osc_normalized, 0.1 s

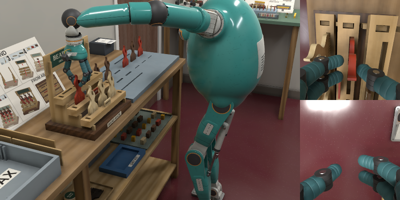R 19 -390 492, 2 -2 -100, 0 100 -2, 21, tips 0 -20 146, 12 18 146, -12 18 146. L 369 702 1053, -1 1 -100, 100 1 -1, 17, tips 0 18 145, 12 -16 147, -12 -16 146. Base. Camera -377 1788 1586, 35 -83 -43, -92 -38 -1

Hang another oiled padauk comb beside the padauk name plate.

[0.000, 0.000, 0.000, 0.000, 0.000, 0.000, 0.66, 0.000, 0.000, 0.000, 0.000, 0.000, 0.000, 0.000, 0.000, 0.000, -0.001, -0.009, 0.091, 0.000, 0.000, 0.000, 0.73, 0.000, 0.000, 0.000, 0.000, 0.000, 0.000, 0.000, 0.000, 0.000, 0.000, 0.000, 0.000]
